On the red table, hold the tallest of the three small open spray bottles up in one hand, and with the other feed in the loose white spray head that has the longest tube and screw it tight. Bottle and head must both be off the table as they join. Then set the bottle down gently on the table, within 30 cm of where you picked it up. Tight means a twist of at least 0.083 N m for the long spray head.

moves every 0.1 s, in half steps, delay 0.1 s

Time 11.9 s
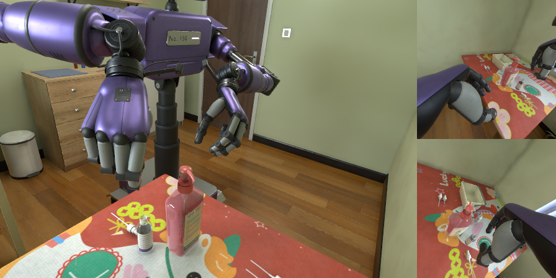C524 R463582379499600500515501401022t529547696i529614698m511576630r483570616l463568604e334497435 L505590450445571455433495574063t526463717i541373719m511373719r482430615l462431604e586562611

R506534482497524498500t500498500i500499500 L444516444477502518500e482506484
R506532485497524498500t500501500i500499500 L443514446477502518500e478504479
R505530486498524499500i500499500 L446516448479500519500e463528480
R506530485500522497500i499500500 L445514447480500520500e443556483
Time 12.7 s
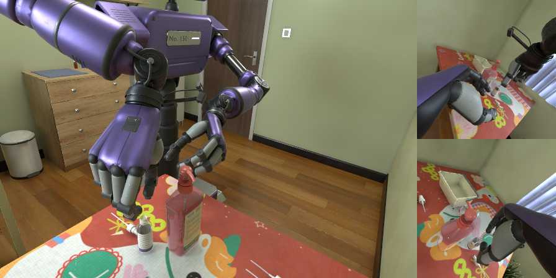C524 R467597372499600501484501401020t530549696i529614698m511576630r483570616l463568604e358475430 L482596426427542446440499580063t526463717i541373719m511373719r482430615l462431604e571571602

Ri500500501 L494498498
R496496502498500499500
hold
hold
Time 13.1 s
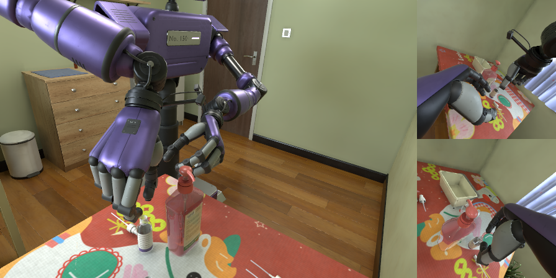C524 R467598373500600500484500401020t530549696i529615698m511576630r483570616l463568604e358476429 L482596425428539443438500578063t526463717i541373719m511373719r482430615l462431604e567574601

hold
hold
L498498503
R493494502 L496498505
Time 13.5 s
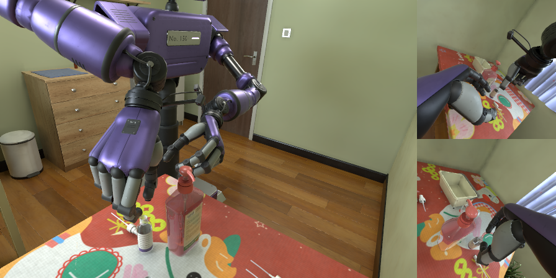C524 R467598373500600500484500401020t530549696i529615698m511576630r483570616l463568604e358476429 L481596425428539443438500578063t526463717i541373719m511373719r482430615l462431604e567575602

hold
R494494501
hold
hold
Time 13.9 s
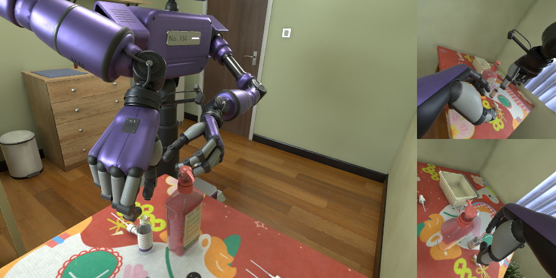C524 R467597373500600500484500401020t530549696i529615698m511576630r483570616l463568604e357476430 L481596425428539443438500578063t526463717i541373719m511373719r482430615l462431604e567575602

R496512495t500501500i500499499
R495526489t500503499i500496498m500500498r500500498l500500499
R497536488t500502500i500498500m500501500r499500500l501500500
R496534492t500502500i500498500m500500499r500500499l501500499
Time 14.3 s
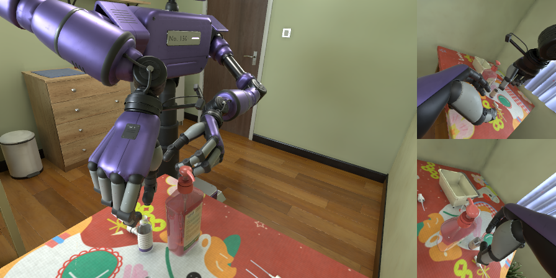C524 R467601371499600500484500401017t530551695i529613697m511576629r483570615l463568604e359476429 L481596425428539442437500578063t526463717i541373719m511373719r482430615l462431604e567575602

R495530496t500504499i501496499m500500495r500501496l501501496
R494524501t500499500i500499500m500500501r500500501l500500501
R496514502t500499501
hold
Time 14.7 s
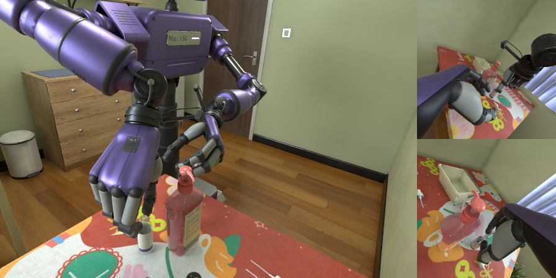C524 R467608370499600500484500401015t530553695i530611697m511576627r483570614l463569603e362478428 L481596425428539443438500578063t526463717i541373719m511373719r482430615l462431604e567575602

R496496502
Rt500505500i501496500
Rt500506500i501495500
Ri501495500
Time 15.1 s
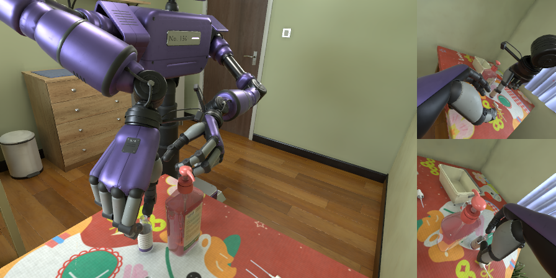C524 R467608370500600500484500401013t530554696i530611698m511576629r483570616l463568605e362478427 L481596425428539443438500578063t526463717i541373719m511373719r482430615l462431604e567575602

Ri500495500
Rt500501500i500495500
Rt500502500i500495500
Rt499503500i500495500
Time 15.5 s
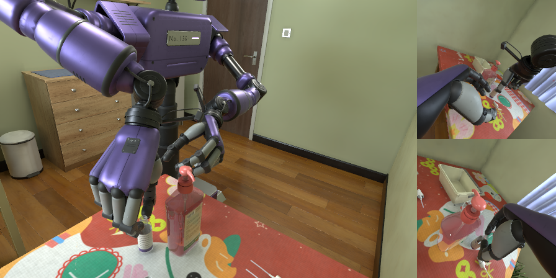C524 R467608370500600500484500401006t530558696i531605698m511576629r483570616l463568605e362478427 L481596425428539443438500578063t526463717i541373719m511373719r482430615l462431604e567575602

Rt499504500i500495500
Rt500504500i501494500
Rt500500499i500498499r500500499l501500499
Rt501502498i501496497m500500497r500501496l501500497
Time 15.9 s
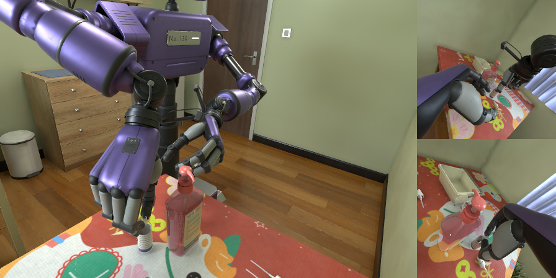C524 R467608370500600500484500401002t529560697i531601699m511576629r483570616l463568605e362478427 L481596425428539443438500578063t526463717i541373719m511373719r482430615l462431604e567575602

Rt501506497i501494496m500499494r500500495l501501495
Ri501494497r500500495
Rt501508498i501493498m500500494r500500495l501501496
Rt501507498m500500494r500501495l501501496
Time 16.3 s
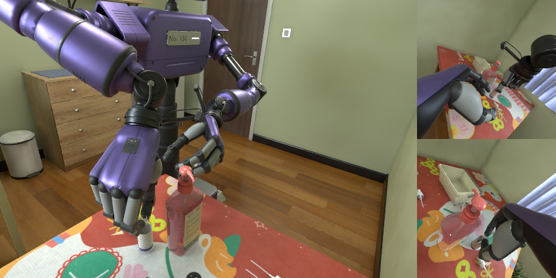C524 R467608370500600500484500401001t529561695i531600698m511575624r483570610l463569600e362478427 L481596425428539443438500578063t526463717i541373719m511373719r482430615l462431604e567575602

Ri501493497m500500494r500501495l501501496
Rm500500495r500501495l500501496
R494494501m500500495r499501495l500501496
R494484501m500501495r499501495l500501496
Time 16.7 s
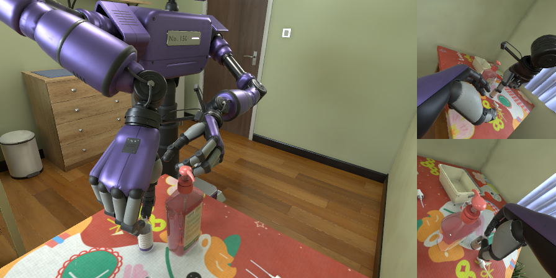C524 R467608370500600500484500401001t529561696i531600698m512576616r483571604l463571594e362478427 L481596425428539443438500578063t526463717i541373719m511373719r482430615l462431604e567575602

R495470504
R496456509m500502497r500502497l500501497
R496450519500502500500
R498458543502504501500m500502498r500502498l500501498
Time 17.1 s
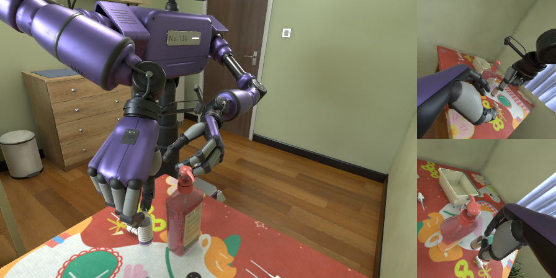C524 R467602371501600499484500401001t529561696i531600698m512577611r483573599l462572590e359478429 L481596425428539443438500578063t526463717i541373719m511373719r482430615l462431604e567575602

R500468567500506503500r499503498
R502474578500508503500
R503478584502508504500
R503480584505508504500
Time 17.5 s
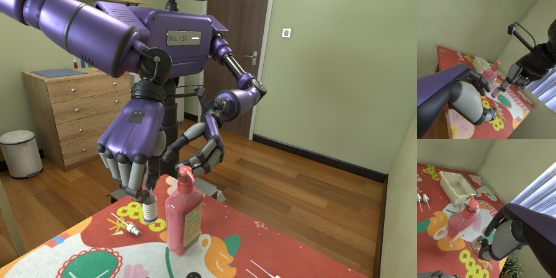C524 R468595385502600498479499402002t529561696i531599698m512579610r482575598l461573589e358475430 L481596425428539443438500578063t526463717i541373719m511373719r482430615l462431604e567575602

R503480584505508504500
R503480584505510504500
R501480583505512504500
R502482576505512504500
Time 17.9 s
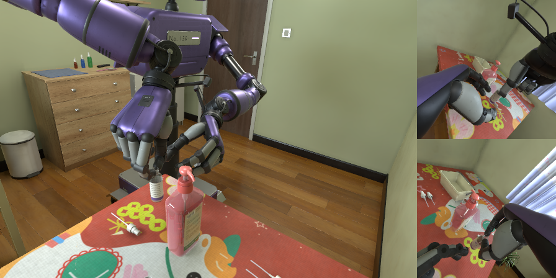C524 R468591403502600498471498404002t529561696i531599698m512579610r482575598l461573589e363468431 L481596425428539443438500578063t526463717i541373719m511373719r482430615l462431604e567575602

R503484564505510504500
R501490550508508503500
R500492534
R499496519506502502500
